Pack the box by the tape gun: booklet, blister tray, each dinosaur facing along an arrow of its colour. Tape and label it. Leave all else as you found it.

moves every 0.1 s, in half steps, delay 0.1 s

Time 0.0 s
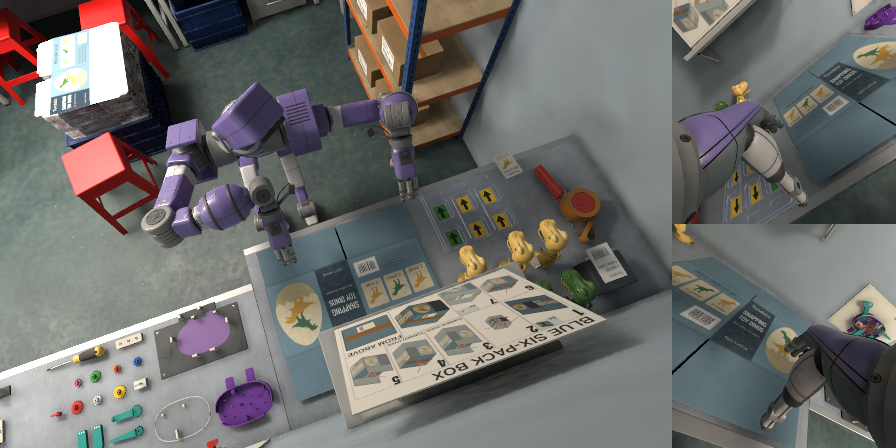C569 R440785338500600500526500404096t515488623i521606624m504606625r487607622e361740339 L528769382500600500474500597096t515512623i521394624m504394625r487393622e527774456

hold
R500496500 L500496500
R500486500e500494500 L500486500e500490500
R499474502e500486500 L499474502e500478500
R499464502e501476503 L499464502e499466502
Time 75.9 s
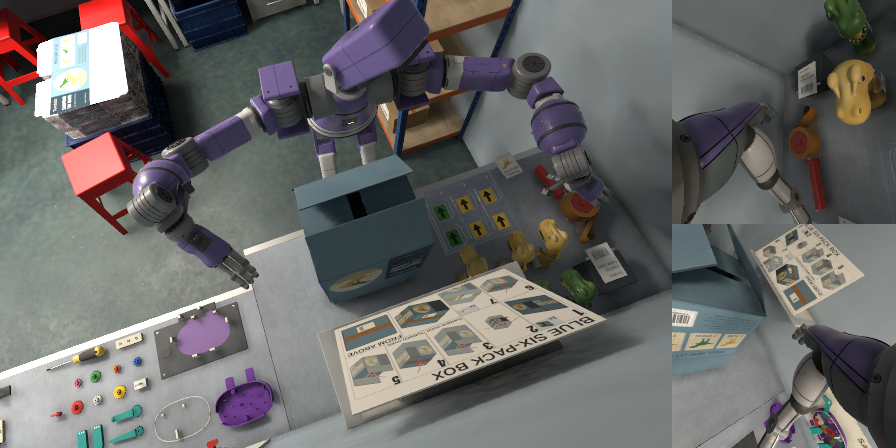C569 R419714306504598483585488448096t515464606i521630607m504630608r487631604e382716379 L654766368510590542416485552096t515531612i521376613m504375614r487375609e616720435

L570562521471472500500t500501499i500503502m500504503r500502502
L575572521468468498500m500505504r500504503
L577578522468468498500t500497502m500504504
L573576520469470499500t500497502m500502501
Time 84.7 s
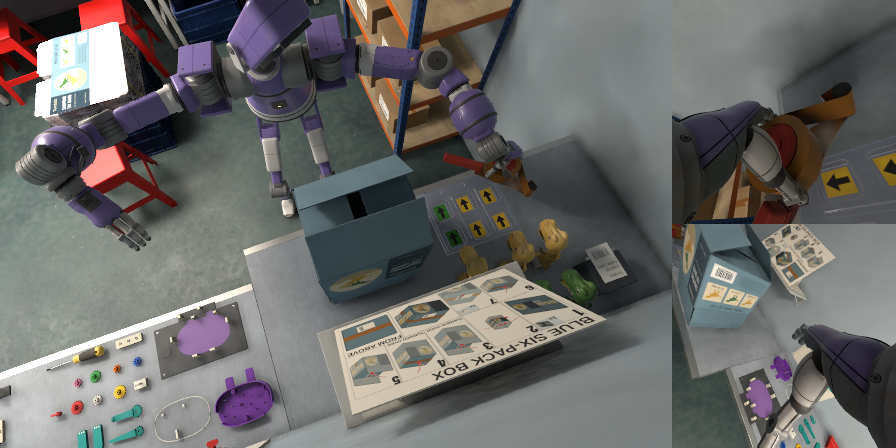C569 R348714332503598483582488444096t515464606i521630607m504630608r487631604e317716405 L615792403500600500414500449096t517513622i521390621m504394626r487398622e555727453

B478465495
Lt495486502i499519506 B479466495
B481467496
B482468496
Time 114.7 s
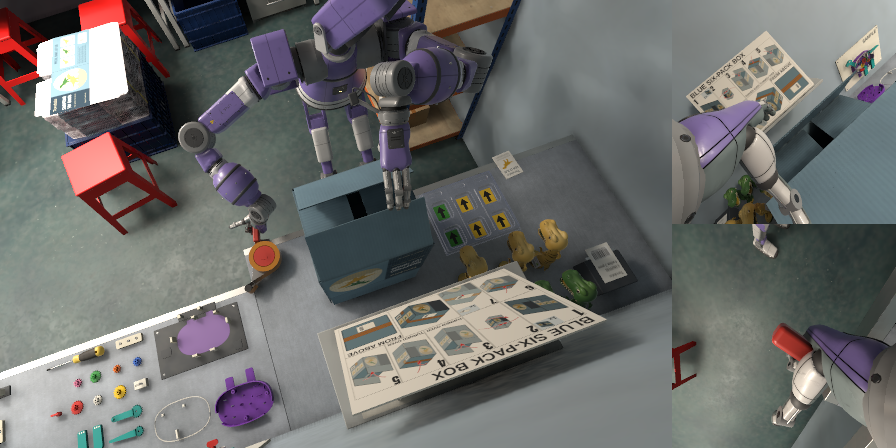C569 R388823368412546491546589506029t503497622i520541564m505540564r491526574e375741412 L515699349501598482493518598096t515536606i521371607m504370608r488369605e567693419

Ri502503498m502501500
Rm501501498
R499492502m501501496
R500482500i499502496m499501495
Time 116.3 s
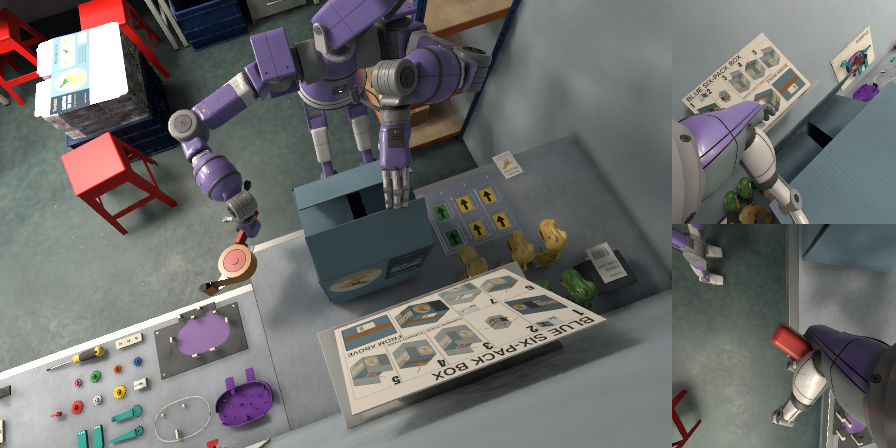C569 R395794357428567519559573466028t503497622i521541565m505540565r491526574e373732413 L514697349501599484498516599096t515536606i521371607m504370608r488369605e566692419

R529486442473556468500e504496493 L500494500503506499500
R532484442476554467500e504498493 L502496501503506499500
R534470438478552464500e504498493 L502498501503506499500
R538456436482546459500e506496492 L503500499504508501500
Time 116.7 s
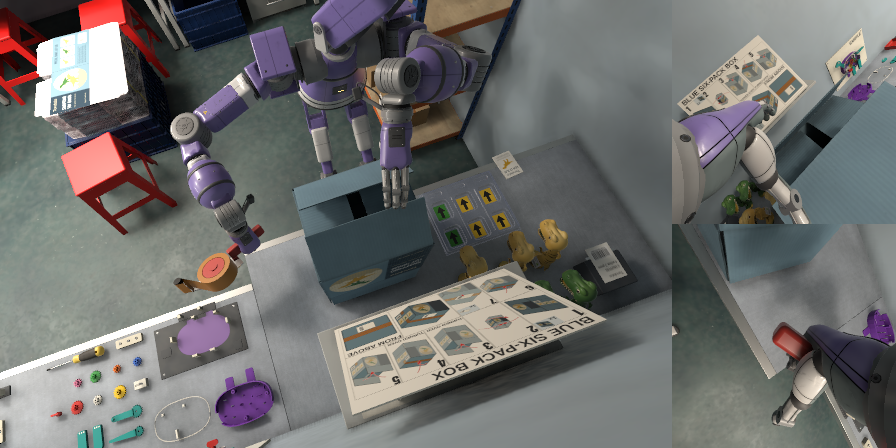C569 R402793345457585532552552432029t503497622i521541565m505540565r491526574e375732410 L515696349500599485501515599096t515536606i521371607m504370608r488369605e566692419

R543442432483544453500i500501499m501500499 L504500498506508499500
R547432430484540448500i499502498m501500498 L505502496506508499500
R549428430485538447500i499503497 L505504496506510499500
R547426433487538448500m500501496 L505506496507510500500
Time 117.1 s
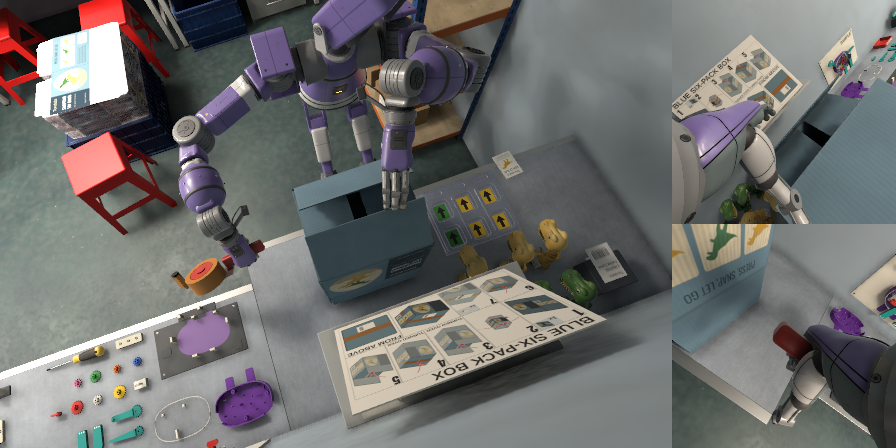C569 R413782330501595531539528412029t503497622i521541565m506540566r491526574e377732406 L515697349500599489507511599096t515536606i521371607m504370608r488369605e566692419

R540422440491534448500i499502496m500502494 L504504498507508500500
R528418451494528448500m499501493 L504502498504506501500
R516404465497524447500 L504502498503506499500
R503396478501518448500 L504502498503504499500
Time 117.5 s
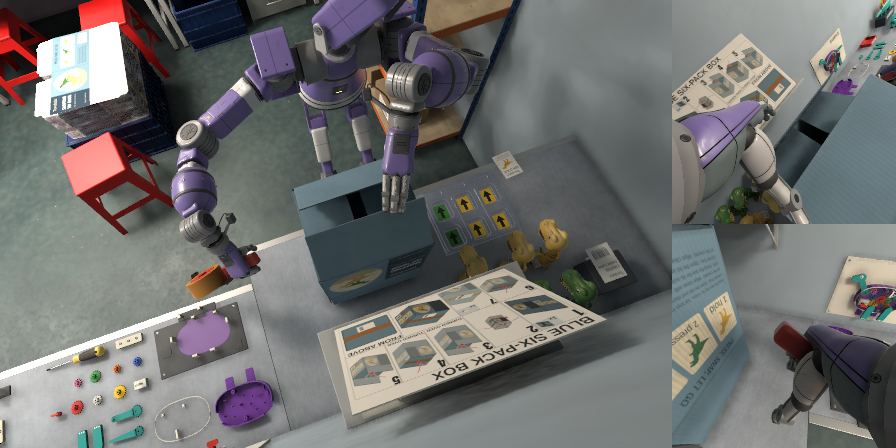C569 R424764317547586520523510403028t503498623i520541565m506540565r491526574e380732403 L516697348500600493514507599096t515536606i521371607m504370608r488369605e565693418

R494388487504512447500i502501498m500501498e503484495 L501500498503504499500
R491388492504510447500i503502497m500502498e503484492 L501500498503504499500
R489386491504510447500m500503497e504486493
R491386492505510446500 L503500499503502499500
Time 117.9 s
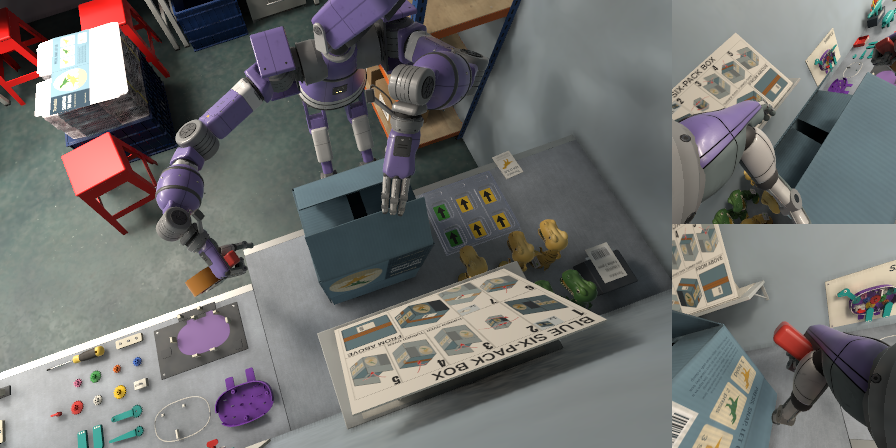C569 R425740313580558515515505401027t504498623i521541565m505540566r491525574e381730402 L517698348500600496517504598096t515536606i521371607m504370608r488369605e564693418

R493384493505508446500i500502496m500502495 L503498499503504499500
R494390494507508447500i498502496 L503498499
R494388494507510447500 L503500499502504501500
R494388494507510447500 L503500499503504499500
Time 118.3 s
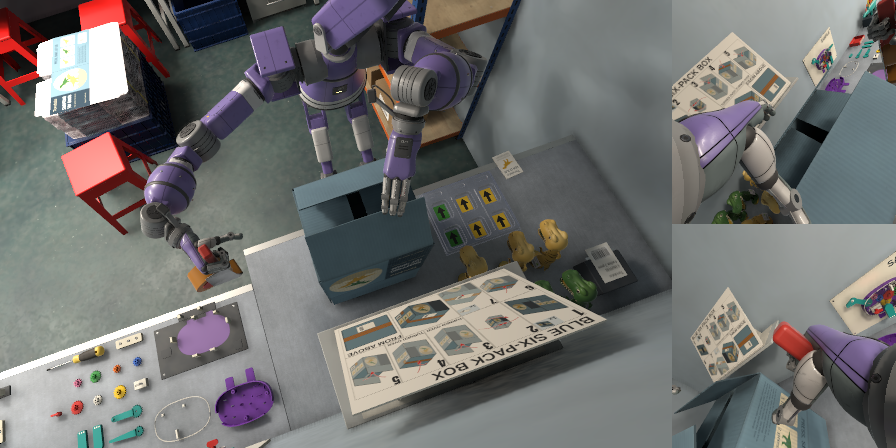C569 R423714311598519511510505401028t504498623i521541565m506540565r491525574e383729400 L517698347500600497519503598096t515536606i521371607m504370608r488369605e564693418

R497388493505508446500 L503500499503502499500
R500390493505508446500i501501498m500500498r500500499 L501500498503502499500
R502400494507510450500i502502497r500500498e506512494 L502500497
R501408496506508456500r500500497 L503498499500504500500
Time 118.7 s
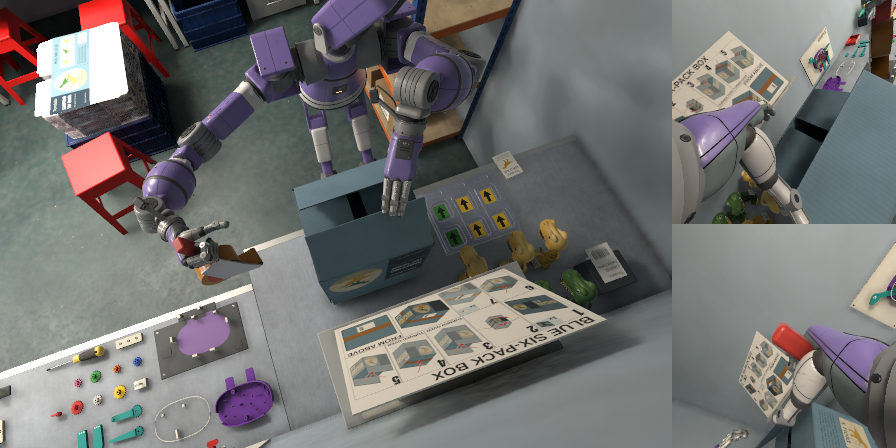C569 R423688309597477504506507400028t503498622i520541565m505540565r491525573e383729399 L517698347500600499521501598096t515536606i521371607m504370608r488369605e563693417

R499432497503506466500m500501496r500500497 L502500501
R499456497503504478500i500502496m500502496r500500497e508506491
R500478500501502488500e506508494 L500500500502500501500
Re501504498
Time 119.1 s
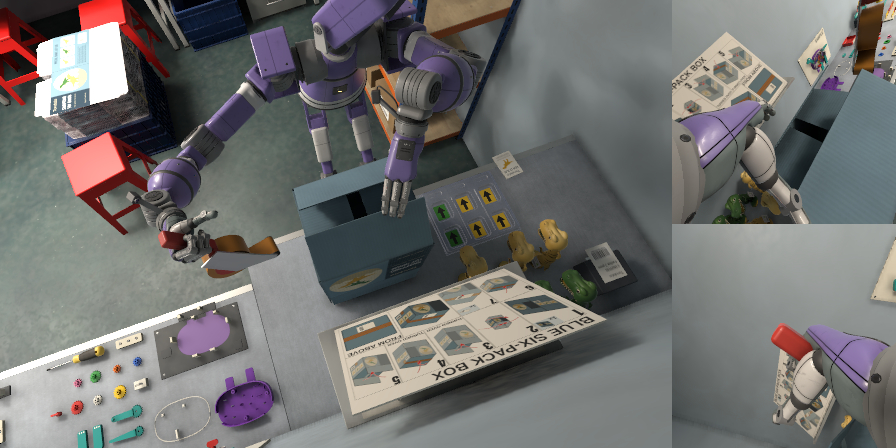C569 R422672308588452499504509400028t503497622i521541565m505540564r491525570e385731398 L518698347500600499523500597096t515536606i521371607m504370608r488369605e563693417

hold
R502498501
R502498501501500503500t498502500i500501498m500501499r500504499
Rt499513501i500502497r500504500 L500500500
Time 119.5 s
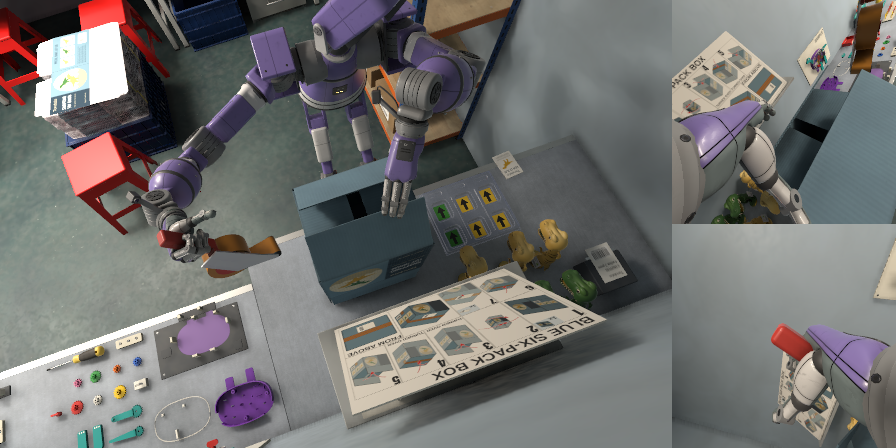C569 R422671308587450499503509400027t503498623i521541565m505540564r491525569e386732398 L518698347500600500523500597096t515536606i521371607m504370608r488369605e562693417

Rt500514502
Ri499502496m500502498r500502501
Rt501506501i499502495m500502497r500501500
Rm500502496r500501499
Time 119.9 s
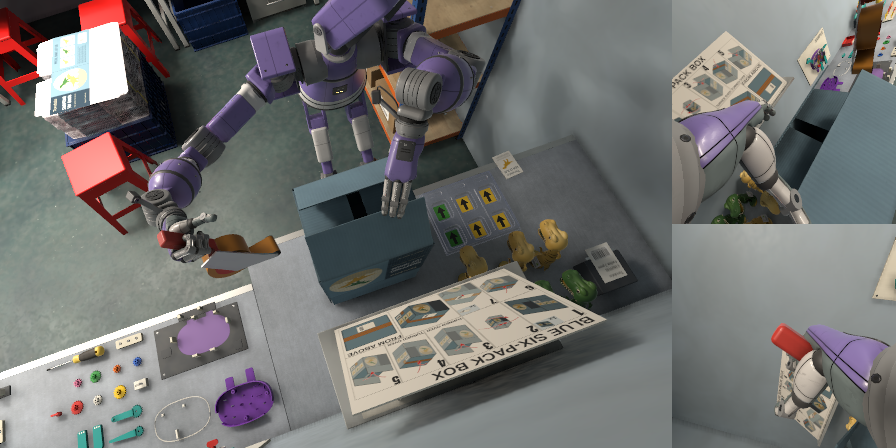C569 R422671308587451498503509400019t503507624i520542565m505540565r491530569e385732398 L518698347500600500523500597096t515536606i521371607m504370608r488369605e562693417

Rt500502500i501501494m501502495r500501499
Ri502501494r500502499
hold
hold
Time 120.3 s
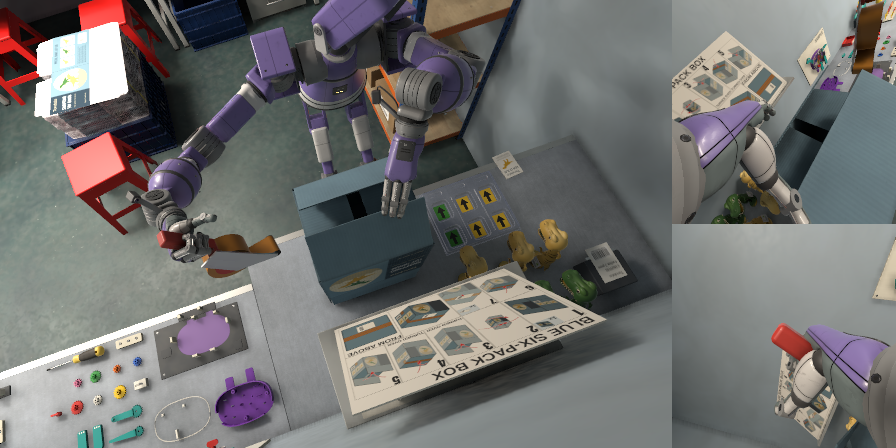C569 R422671308587451498503509400018t503508624i521541564m506540564r491532568e385732398 L518698347500600500523500597096t515536606i521371607m504370608r488369605e562693417

B500502499
B500509496
B499517492
B499524489
B499527488
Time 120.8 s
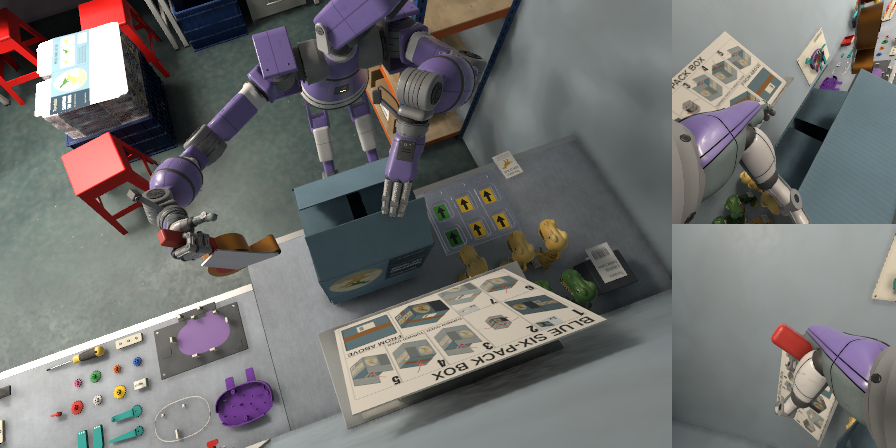C569 R422671309587451497502509400018t503507624i521541564m506540564r491532568e388732400 L519698347500600500524500597096t515536606i521371607m504370608r488369605e565693417

B499525489
B500520491
B500511495
hold
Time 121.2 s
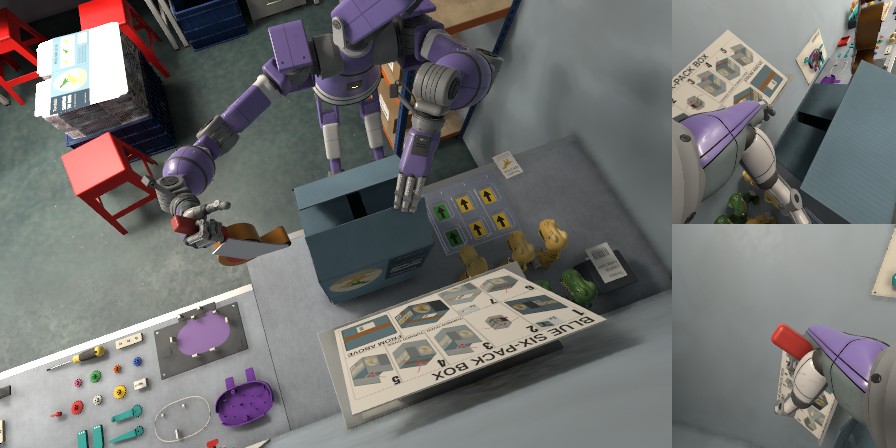C569 R429671315587451494499509400017t503509624i521541564m506540564r491532568e395732406 L526698350500600500528500596096t515536606i521371607m504370608r488369605e573693417

Ri499502499m499500500r500501500
Ri499503499r500502500
Ri499504499m498500500r500503500
Ri500503497m499501498
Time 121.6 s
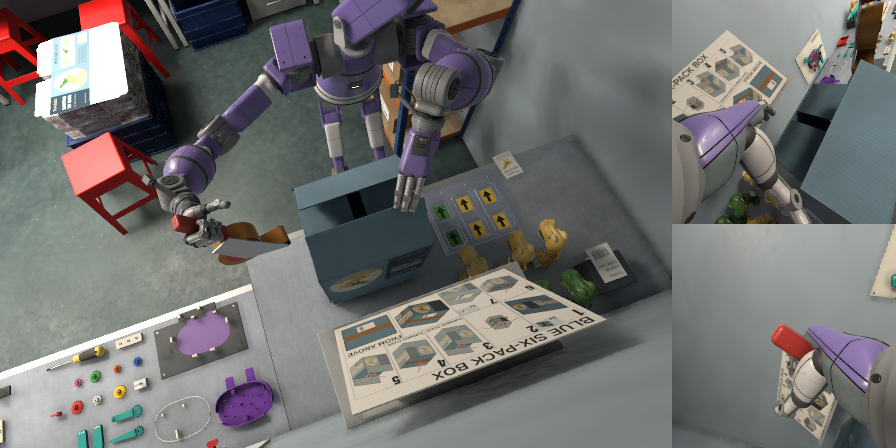C569 R428671315587451494498509400018t503508624i520542566m505540565r491533568e396732407 L525698349500600500528500596096t515536606i521371607m504370608r488369605e574693417

Ri501502496m500501497r500502500
Ri502500494m501501496r500502500
hold
hold
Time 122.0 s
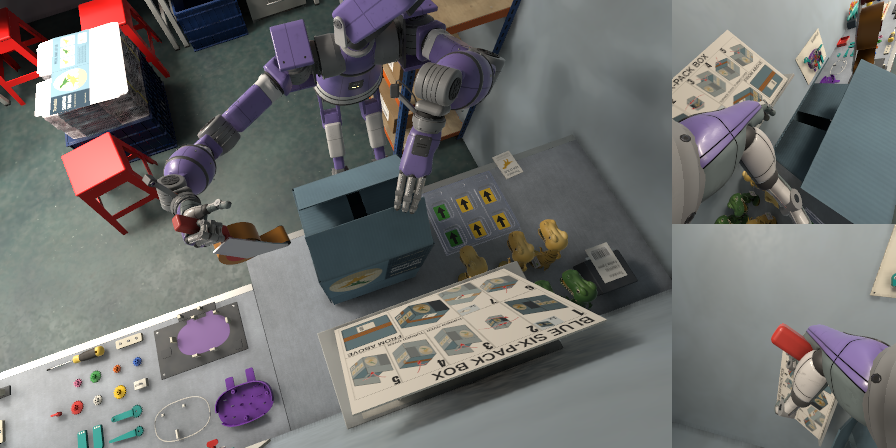C569 R428671315587451494498509400018t503508624i520542565m505540565r491536568e396732406 L526698349500600500528500596096t515536606i521371607m504370608r488369605e574693417

Ri500501498m501500499r500501500
R499496494502502501500i499502497m501501499 L497500501
R494496484505508503500m501501498r500501500 L492498502498498499500
R492502473511514505500i499502495m500502497 L482504498498494499500
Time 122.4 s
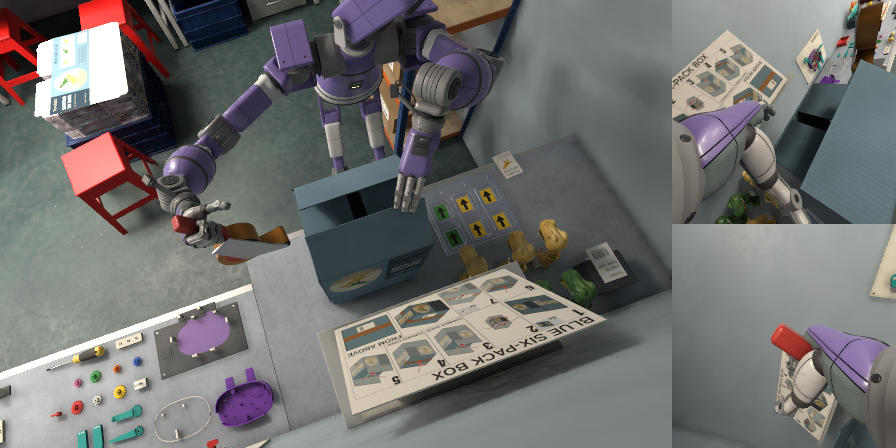C569 R428671314587451493497510401017t503509624i520542565m506540565r491538568e396731406 L525698349500600500528500596096t515536606i521371607m504370608r488369605e573693417

R491512463517520507500i500501495m500502496 L469516489500494500500
R496524463514518507500i501501494m499502495 L467536485500496500500
R509532479509510504500 L477560487
R522534496 L491576492500498500500
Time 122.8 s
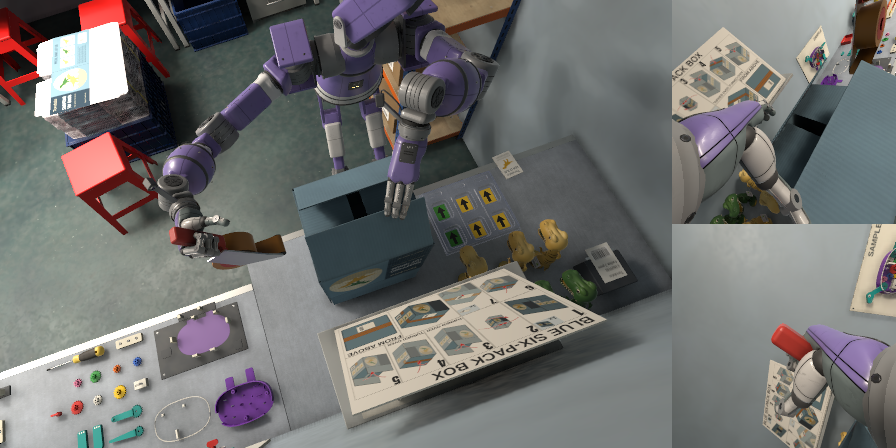C569 R427675306587457478484519403017t503509624i520541565m505540564r491538568e396728406 L519703347500600500524500597096t515536606i521371607m504370608r488369605e570694415

R527530506502502501500i501502498m500500499r500501500 L499582497
R527526511m501500500r500502500 L501576503e528542497
R522522510i501503497 L501566503e524532499
R521518509m501501498 L500554500i500501502
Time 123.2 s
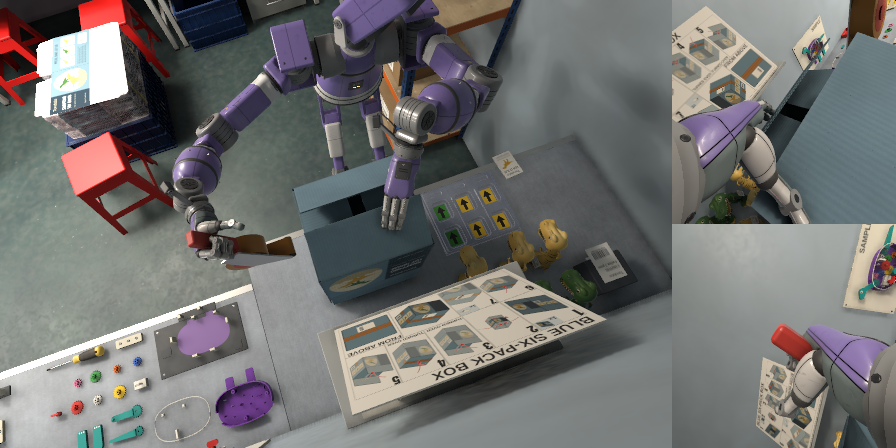C569 R432682307587457476483520403017t503508624i521542566m506540565r491539567e394733409 L518720347500600499523501597096t515536606i521369605m504370608r488369605e575704414

R522514507i500501495m501502497 L500546500
R522510507i500501494m500502496 L500538500t499500500i501503503
R522508507 L501534498
R522506507i500501498m499500499 L501528498
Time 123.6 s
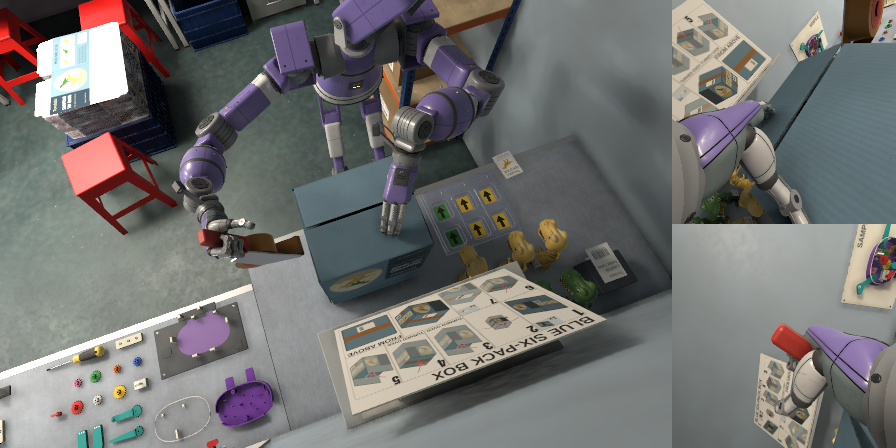C569 R437685309587457476483520403017t503509624i521541565m506540565r491540568e392735411 L518728346500600499523501597096t515537605i521369607m504369607r488369605e578709414

R521502504m499500498 Lt500499501
R518498502503500499500i500502497m498500498 Lt501499501m501501501
R512496503503500495500i500502496m499501497 L503512499
R504496501503500492500i500501495m499501496 Li499501501m500501502
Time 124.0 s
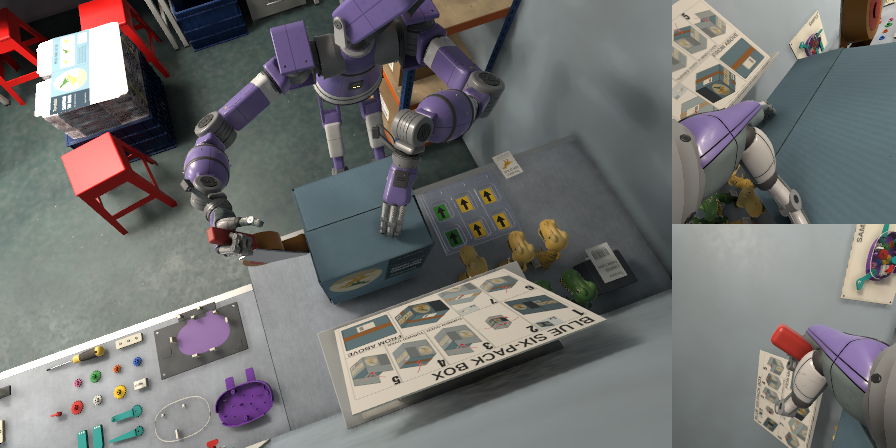C569 R441685310587456476483521404017t503509624i520542566m505540565r491540568e392735412 L518729346500600499523501597096t514537605i522371608m504369607r488369605e579710414

R501496498504498491500i501501494m501502496
R501496498504500491500 Li499501500m500502502
R503496499504500491500 Lt501499502
Ri501502497m501501499r500501500
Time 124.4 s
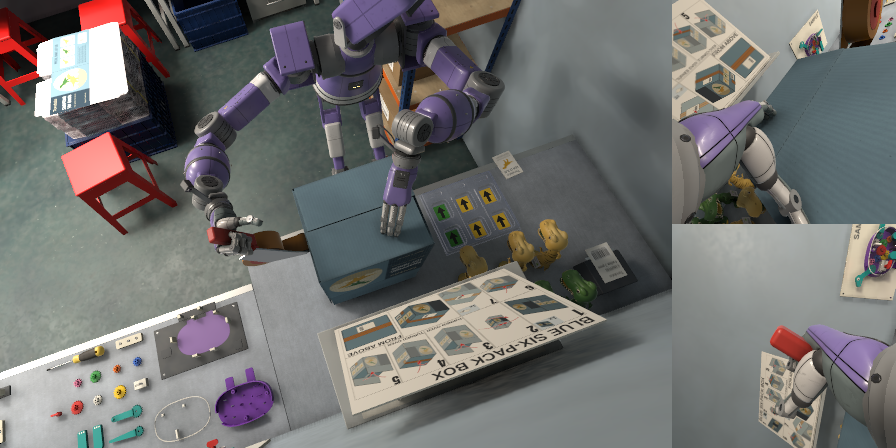C569 R440685310585453475484522404017t502508624i520541565m505540564r491540568e392735412 L518730346500600499524501597096t514537605i521371608m504369608r488369605e579711414

R504498498504500493500r500502500 Lt502499502i499500500
R504498498 L500510500
Ri500501495r500502500 Lt502499501m500503502
Ri500501494m501502497r500502500
Ri500500493m500502496r499503500
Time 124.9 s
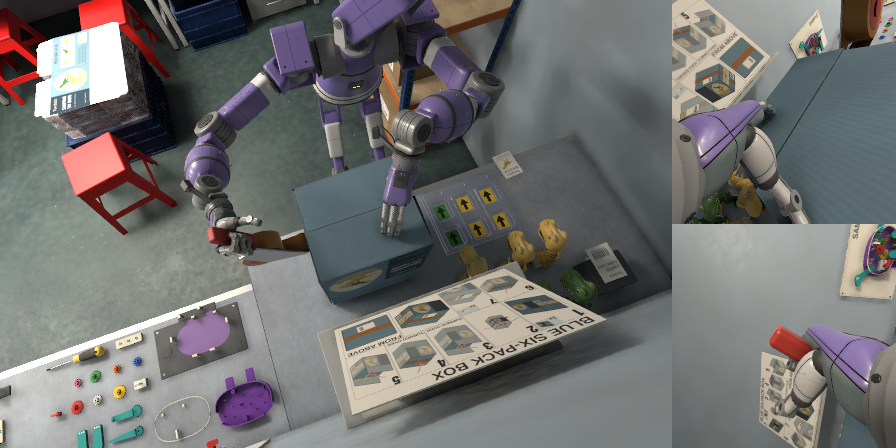C569 R440685310584453475484523404017t503508624i520541566m506540565r491543567e391735412 L518730346500600499524501597096t515536606i521371607m504369607r488369605e579711414

Li500499500m500503503
R506494499 Lm500504503
R507488500i501502497m500500499
R511478502503500495500r500502500e497482501
R514464504501500498500m500501498e498472499
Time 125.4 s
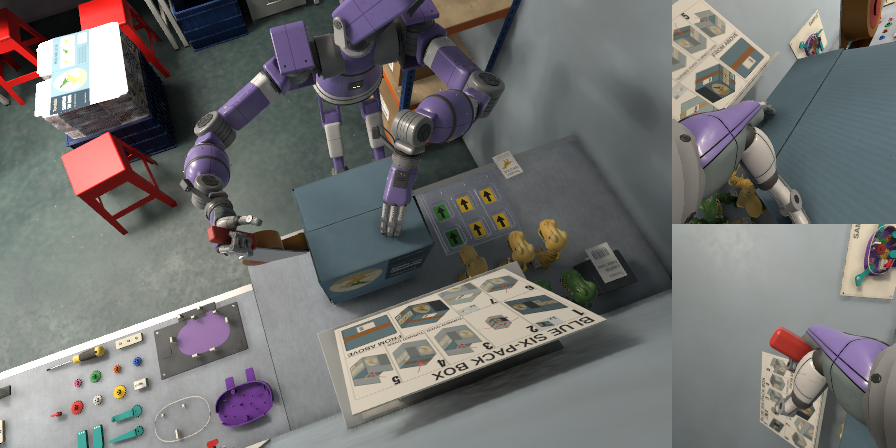C569 R440683310585453475484523404016t503509624i520541566m505540565r490545568e391735412 L518730346500600499524501597096t515536606i521370607m504369608r488369605e579711414

R517456504500500500500m500502496r500503499e502468494
R519456503502500501500i501501495e503472495 Lt502499501
R527460506499500504500i501501494m500502495r499502499e503472495 Lt502499500m500505503
R543458512497500512500e506466492
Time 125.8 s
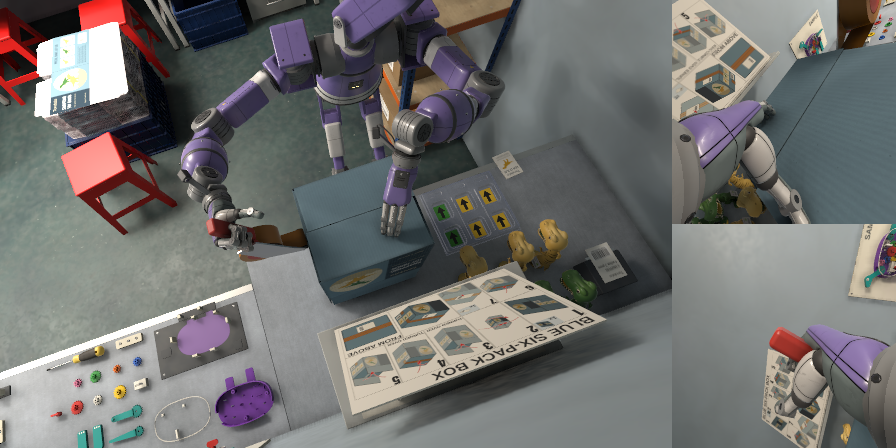C569 R443675311587456476483521404016t503509624i521541567m505540565r490547568e392729411 L518730346500600499524501597096t515536606i521370607m504369608r488369605e579710414

R563460518494500523500e507464493
R580462524493500529500e511460491
R589470528491500532500e513456487
R597476531487500537500e516458487 Lt502498502
